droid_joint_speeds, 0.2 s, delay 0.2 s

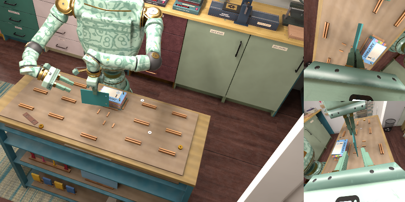R joints 41 33 -26 95 130 -95 -30, 480 -104 196, -3 90 -43, 100 4 0, 40. L joints 84 14 -75 88 123 -126 28, 477 26 187, -1 -1 -100, -100 -3 1, 3. Torso joints 358. Base. Camera 1431 346 1166, -70 -2 -72, -13 99 10

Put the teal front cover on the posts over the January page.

[-0.02, -0.09, -0.04, 0.05, -0.17, 0.11, 0.04, 0.64, 0.00, 0.01, 0.00, 0.01, 0.00, 0.00, 0.00, 1.00, 0.000, 0.000, 0.000, 0.00]
